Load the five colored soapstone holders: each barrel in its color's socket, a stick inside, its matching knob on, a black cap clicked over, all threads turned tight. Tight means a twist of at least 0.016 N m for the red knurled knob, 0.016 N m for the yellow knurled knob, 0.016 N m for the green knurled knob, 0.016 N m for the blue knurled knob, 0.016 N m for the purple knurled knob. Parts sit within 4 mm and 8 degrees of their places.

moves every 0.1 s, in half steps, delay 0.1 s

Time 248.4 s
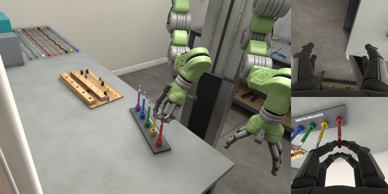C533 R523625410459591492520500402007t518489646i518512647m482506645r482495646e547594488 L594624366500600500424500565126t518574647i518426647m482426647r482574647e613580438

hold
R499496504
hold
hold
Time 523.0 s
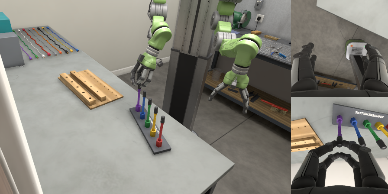C533 R499623468464591478553500415008t518488646i518512646m482505645r482495645e524593555 L600623439500600500414500552126t518574647i518426647m482426647r482574647e607580514

hold
R499506504t500520489i500473486m500475484r500526484
R497512503t500526485i500465479m500467477r500533477
R499514501i500464478m500466476r500534476
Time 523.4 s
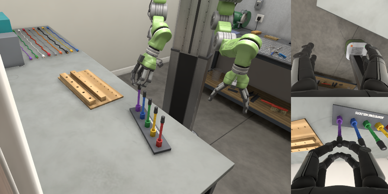C533 R500624468464591478553500415008t518489646i518513646m482505645r482495645e524593555 L600623439500600500414500552126t518574647i518426647m482426647r482574647e607580514

R500514503
R499520504i500463478m500466476r500534476
R499524504
R499526504i500464478
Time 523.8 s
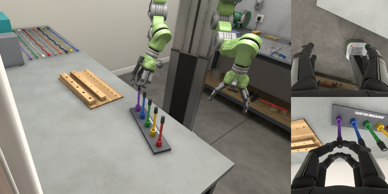C533 R500625468464590477553499415007t518490645i518513645m482505645r482495645e524593555 L600623440500600500414500552126t518574647i518426647m482426647r482574647e607580514

R497530506
hold
hold
R497528506
hold
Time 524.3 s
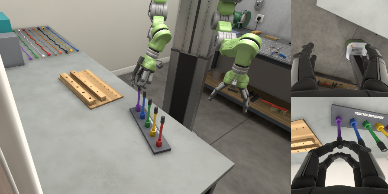C533 R500625468464590476553499415007t517490645i518513645m482505645r482495645e524593555 L600623440500600500414500552126t518574647i518426647m482426647r482574647e607580514

R497526506
R497518506
R497510506t501519490i500471485m500473483r500527483
R496502504t500507497i500489496m500490495r500510495
R496498504t500499500i500500501m500501500r500499500
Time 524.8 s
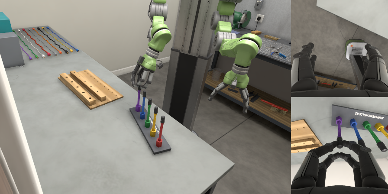C533 R500625468465591477553499415007t518489645i518513645m482505645r482495645e524593555 L600623440500600500414500552126t518574647i518426647m482426647r482574647e607580514

R499498504t500499500i500501500m500501500r500499500
R500498506t500499500i500501500m500501500r500499500
Rt500499499i500502499m500501499r500499499
Rt500494500i500505500m500507500r500493500
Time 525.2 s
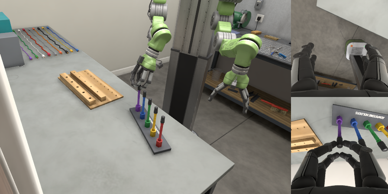C533 R499625468464591478553500415012t517487646i518515646m482507646r482493646e524593555 L600623439500600500414500552126t518574647i518426647m482426647r482574647e607580514

Rt501491500i500509500m500512500r500488500
Rt501493501i500507501m500512501r500489501
Rt501498501i500503501r500492501
R500496503t500498501i500501501m500506501r500494501
